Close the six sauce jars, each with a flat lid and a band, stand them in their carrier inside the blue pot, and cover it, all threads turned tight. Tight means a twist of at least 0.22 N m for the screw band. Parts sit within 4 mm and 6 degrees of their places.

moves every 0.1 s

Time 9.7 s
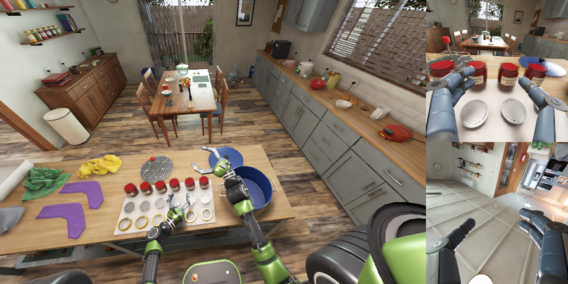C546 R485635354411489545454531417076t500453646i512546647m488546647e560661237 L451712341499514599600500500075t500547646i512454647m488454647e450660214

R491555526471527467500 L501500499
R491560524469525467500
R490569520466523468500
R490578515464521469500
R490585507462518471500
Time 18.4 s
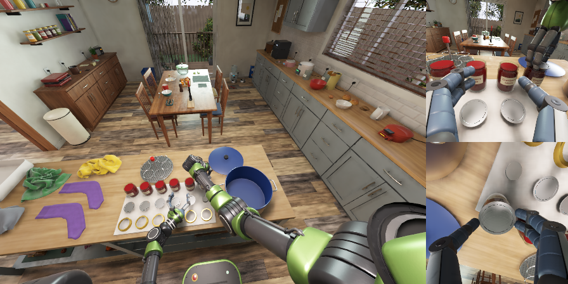C546 R485713371499600499421499438060t500461645i512539647m488538647e522643292 L451712340499513599600500500075t500547646i512454647m488454647e451660213

hold
hold
hold
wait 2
R501498499t500502500i500498500m500499500
Rt500499500i500499500m500499500
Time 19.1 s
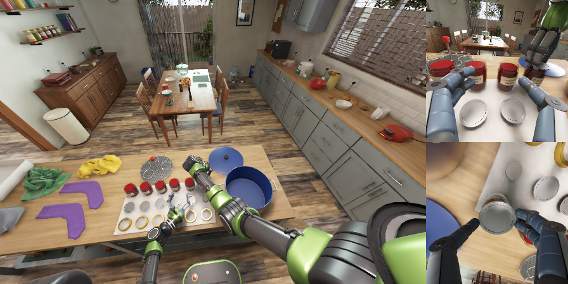C546 R485714371499600499421499438060t500461645i512539647m488538647e522643292 L451712340500513599600500500075t500547646i512454647m488454647e451660213

R501496499t500498500i500502500m500502500
R501493499t500497500i500503500m500503500
R501488499t500496500i500505500m500505500
R501484498500499500500t500493500i500508500m500509500
R502481492500494500500t500492500i500508500m500509500
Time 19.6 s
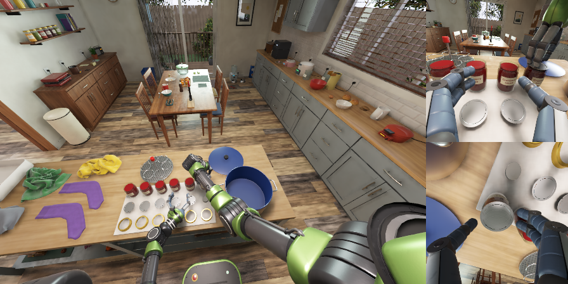C546 R486711371499600499422499438070t500456645i512544647m488543647e523644291 L451712340500513599600500500075t500547646i512454647m488454647e451660213

R503482482500487500500
R504486464500478500500
R507492445500470500500
R509496430500464500500
R510500422501461500500
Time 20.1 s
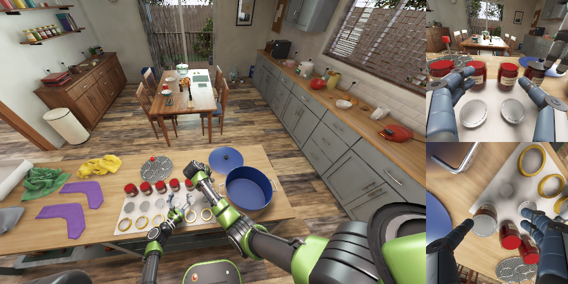C546 R487706356500600499444499417082t500450645i512549647m488549647e532654275 L451712340500513599600500500075t500547646i512454647m488454647e451660213

R510510421501458500500
R509523426500456500500
R508539440500457500500
R506550454500461500500
R504549469500469500500
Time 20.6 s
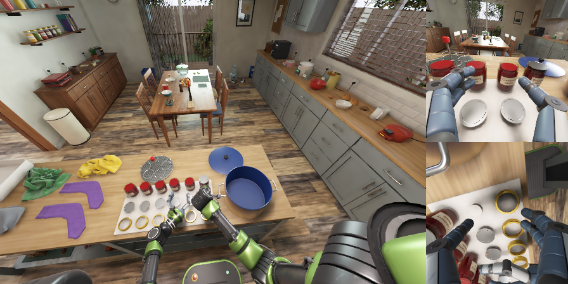C546 R490716329500600500501500400082t500450645i512549647m488549647e551662251 L451712341500513599600500500075t500547646i512454647m488454647e450660214

R503540478500478500500
R502525488500487501500
R501514493
hold
hold
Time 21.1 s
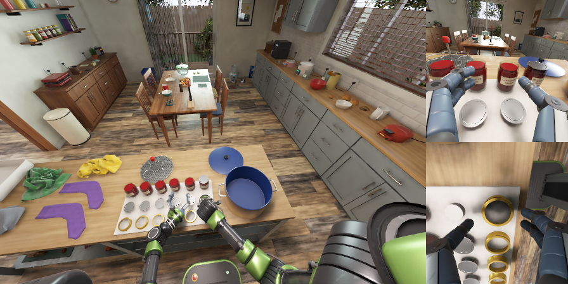C546 R491727324500600500521500402082t500450645i512549647m488549647e556662246 L451712341500513599600500500075t500547646i512454647m488454647e450660214

R500500499500500500500
hold
hold
R500509500
R500518500
R500525500
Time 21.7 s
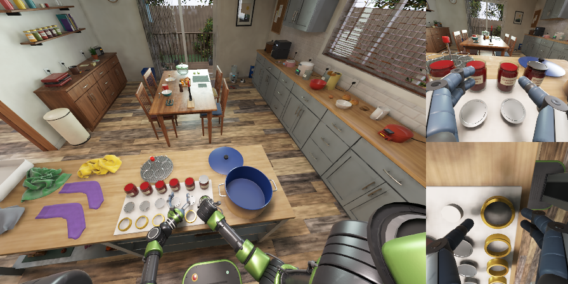C546 R491731324500600500521500402082t500450645i512549647m488549647e556662247 L451712341499513599600500500075t500547646i512454647m488454647e450660214

R500524500
R500517499
hold
hold
hold
hold
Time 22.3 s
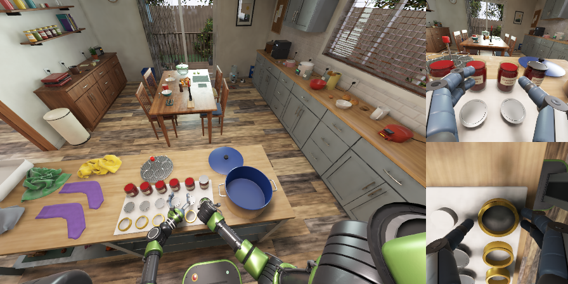C546 R491736324500600500521500402082t500450645i512549647m488549647e555662248 L451712341500513599600500500075t500547646i512454647m488454647e450660214

R501500499t500506501i500493500m500492500
Rt500506501i500490500m500490500
Rt500505500m500496500
Rt500504500m500495500
Rt500504500
Rt500510499i500492499m500492499
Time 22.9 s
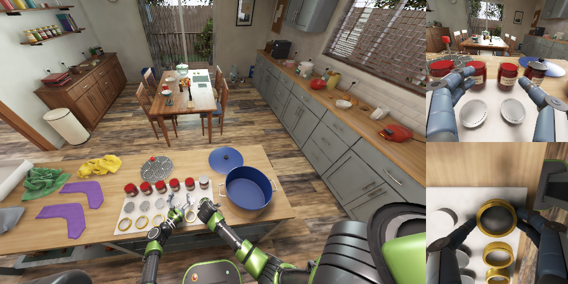C546 R491736324500600500521500402066t500457646i512541647m488540647e555662248 L451712341500513599600500500075t500547646i512454647m488454647e450660214

Rt500521496i500483497m500484497
Rt500529493i500476495m500478496
R500494499t500524495i500479496m500481497
R500485500t500518497i500484498m500485498
R500472503t500514498i500487498m500488498
R499457509t500511499i500489499m500490499
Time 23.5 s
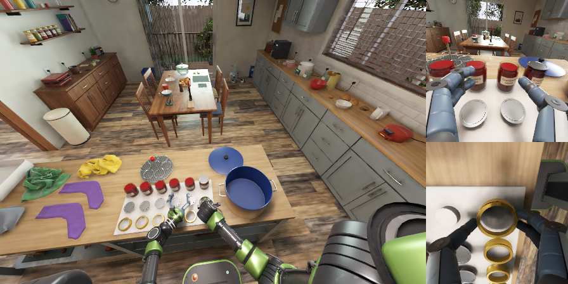C546 R491733324500600500521500402064t500458645i512540647m488540646e555662247 L451712341500513599600500500075t500547646i512454647m488454647e451660213

R499445516t500510499i500490499m500492499
R497435524500499500500t500509499
R496437536i500491499
R494447551
R493464564t500510499
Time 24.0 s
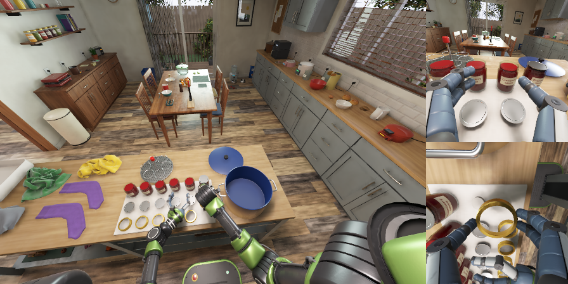C546 R490711333500600500522500402065t500457645i512540647m488540646e550662254 L451712341500513599600500500075t500547646i512454647m488454647e450660214

R492480573t500511499i500490499
R492491575501500500500
R494498571
R496504558
R499509542
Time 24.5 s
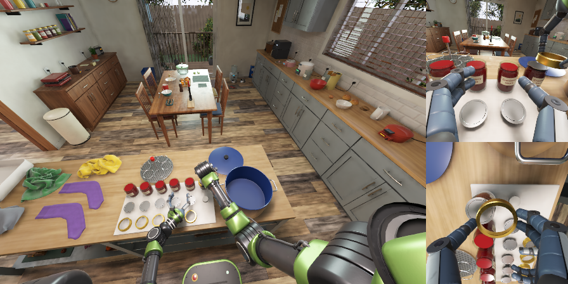C546 R486705364500600500522500402065t500458645i512540647m488540646e537656275 L451712340499514599600500501075t500547646i512454647m488454647e451660213

R500511525
R500509512
R498506503
R498504500
R498502499
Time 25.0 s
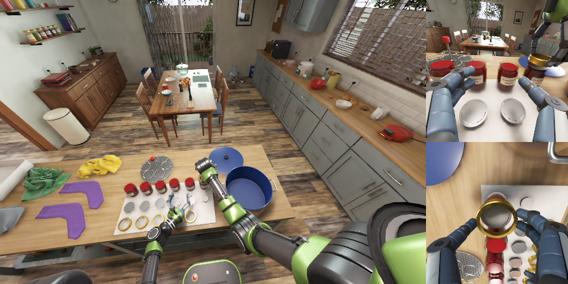C546 R485709371500600500522500402065t500458645i512540647m488540646e535653280 L451712340499513599600500501075t500547646i512454647m488454647e451660213

hold
hold
hold
R501500500499500499500 L511504502
R501501501498500498500 L523508505
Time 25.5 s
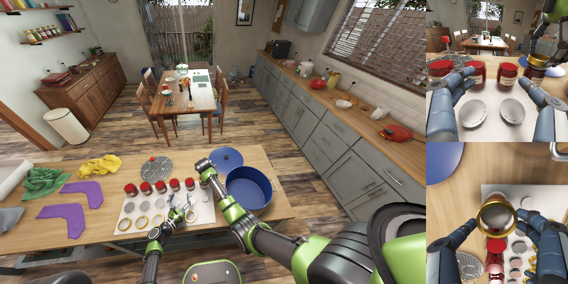C546 R485709371501600500522500402065t500458645i512540647m488540646e535653280 L452713341499513599600500501075t500547646i512454647m488454647e450660213

R501504501 L541515509501500500500
R501507500 L555521512
R501508499 L567526514
R501508499 L571528517
R501507499 L566529527499499500500
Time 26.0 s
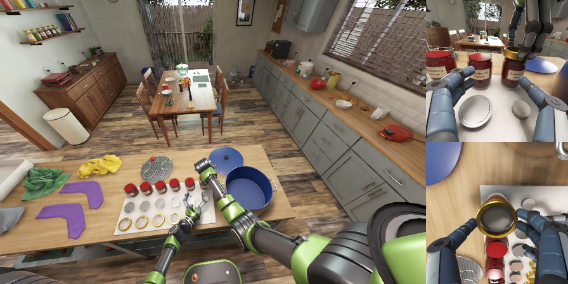C546 R485712372502600499522498402065t500458645i512540647m488540646e534652282 L476722347499512599600500501075t500547646i512454647m488454647e444661223

R501506499500501500500 L555527539499497500500
R501504499500506500500 L534521548499494500500
R501502500500513500500 L516514551500493500500
R500501499500522500500 L503508544500494500500
R500499499500531500500 L498503535499495500500
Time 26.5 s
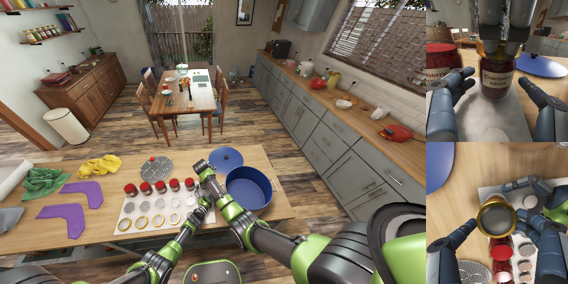C546 R485714371502600498510498401065t500458645i512540647m488540646e532652282 L486729364492512599600500508075t500547646i512454647m488454647e453660251

R500499498500539500500 L497501521
R500499498500544499500
R500499499500543499500
R500499500500538499500
R500499500500529500500
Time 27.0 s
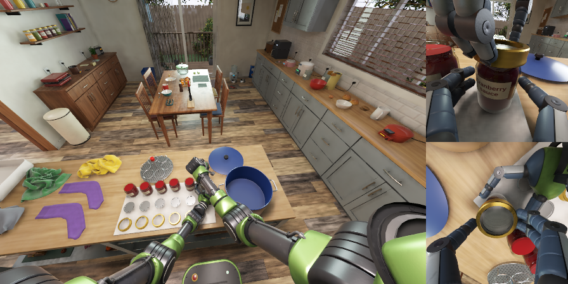C546 R485714372501600497451498413065t500458645i512540647m488540646e527648287 L486730370489513599599500511075t500547646i512454647m488454647e455658258

R500499499500521500500 L501499499
R500500499500512500500
hold
hold
R501499499
hold
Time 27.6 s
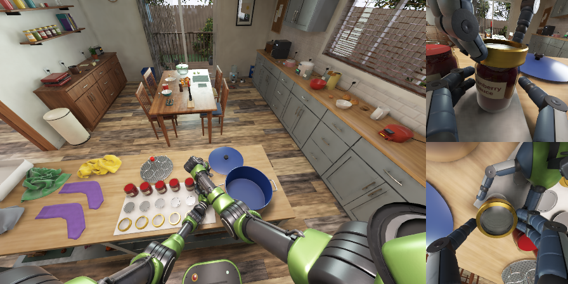C546 R485714372501600497440498420065t500458645i512540647m488540646e524646289 L486730370489513599599500511075t500547646i512454647m488454647e455658258

hold
R501499499500499500500t500505500i500495500m500496500 Lt500492500i500508500m500508500
R501499499500497500500t500499500i500499500m500499500 Lt500489500i500512500m500512500
R501499499500496500500t500498500i500501500m500501500 Lt500489500i500512500m500512500
R500500499500495500500t500498500i500503500m500503500 Lt500496499i500503500m500503500
R500500499500491502500t500497500i500504500m500504500 Lt500484497i500511499m500510499
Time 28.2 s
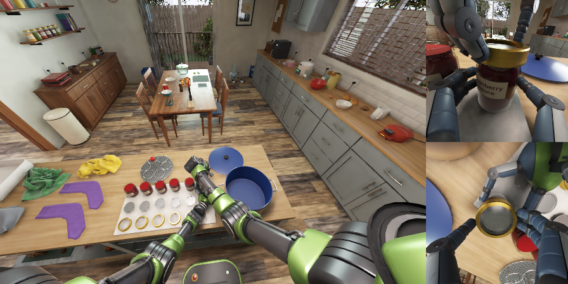C546 R485714372501600497442498418069t500455645i512542647m488541647e525646289 L486730370489513599599500511064t500541646i512460647m488460647e455658258

R500500499499485503500t500497500i500504500m500504500 Lt500473493i500519497m500519497
R501500499498475504500t500498500m500504500 Lt500470491i500523495m500523495
R501500500497467503500 Lt500469492i500526495m500525495
R501500500496458502500 Lt500470492i500526494m500526494
R500500501496453501500
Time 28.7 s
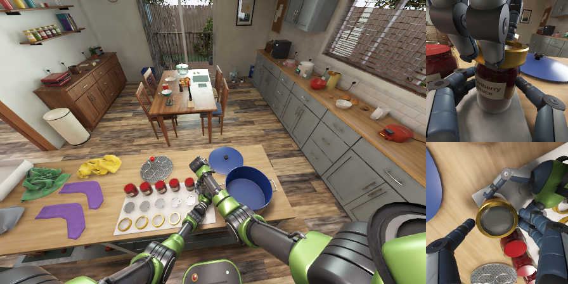C546 R485714372499600493475493403075t500453645i512545647m488546647e529649286 L486730370489513599599500511061t500538645i512460647m488460647e455658258

R500500501496454501500
R500500501497459501500
R500499501497469500500
R500500500498478500500
R500499500499487500500
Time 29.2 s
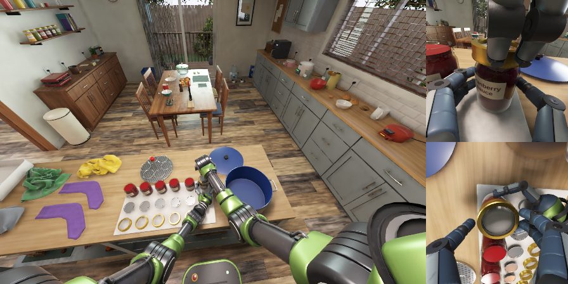C546 R485715372503599488530488405075t500453645i512545647m488546647e531649287 L486730370489513599599500511061t500538645i512460647m488460647e455658258

hold
hold
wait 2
Rt500506500i500495500m500495500
hold
Rt500506500m500495500
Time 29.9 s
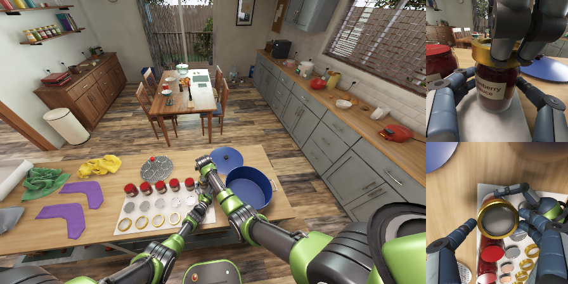C546 R485715372504599488533488406069t500457645i512543647m488544647e532649287 L486730370489513599599500511061t500538645i512460647m488460647e455658258

Ri500498500m500498500
Rt500513499i500490499m500489499
Rt500524495i500481497m500481497
Rt500528493i500477496m500477496
Rt500524495i500480497m500479497
R500499499500504500500t500522495
R501499499500512500500t500519497i500483498m500482498
R501499499500524500500t500517497i500485498m500484498
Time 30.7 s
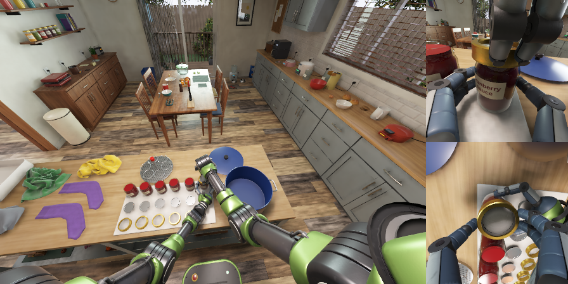C546 R485715372503599488529488405064t500461645i512542646m488542646e532649287 L486730370489513599599500511061t500538645i512460647m488460647e455658258

R501499499500537500500t500515498m500485499
R501499498500550500500t500514498i500486499
R502500498500562500500m500486499
R502500498500570499500i500487499
R501500498500574499500t500516498
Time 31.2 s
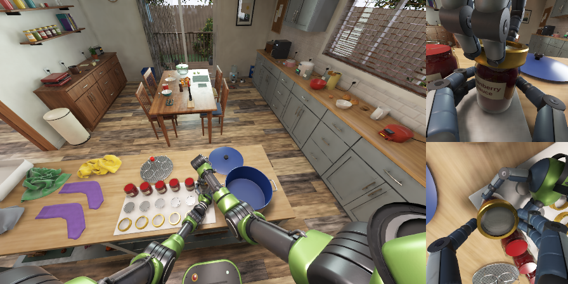C546 R485715372494599488461487409065t500459645i512541647m488542647e528647289 L486730370489513599599500511061t500538645i512460647m488460647e455658258

R501500498500576499500
R501500498500576499500
R501500498500576499500
R500500497499576499500
R500500497499576500500
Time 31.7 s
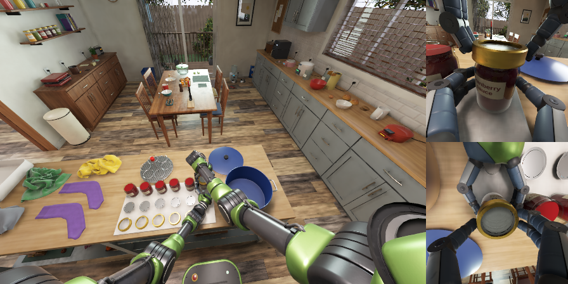C546 R486715372487599498403487480065t500459645i512541647m488542647e521638299 L485730370489513599599500511061t500538645i512459647m488460647e455658258

R500500497499576500500
R500500497499576500500
R499500497499576500500
R499500498499576501500
R499500498500576501500
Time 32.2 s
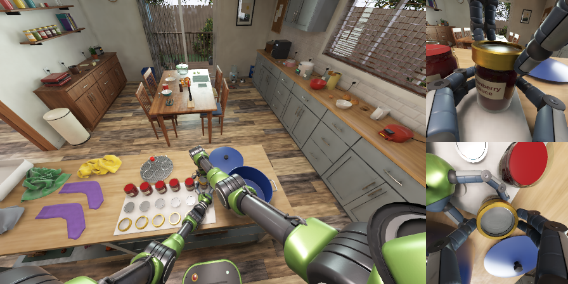C546 R485716371494599511444488582065t500459645i512540647m488541647e519628309 L486730370489513599599500511061t500538645i512460647m488460647e455658258

R499500498500577501500
R499500498500577501500
R499500499500577502500
R499500499500576502500
R499500500500576502500
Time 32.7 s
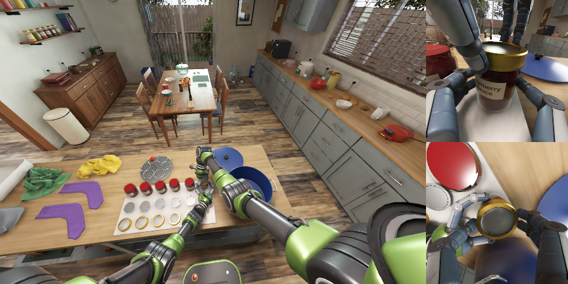C546 R485716371506599512536487593065t500459645i512540647m488541647e526634305 L486730370490513599599500511061t500538645i512460647m488460647e455658258

R499500500500576501500
R499500500501576501500
R499500500501577501500
R500500500501576501500
R500500500501574501500
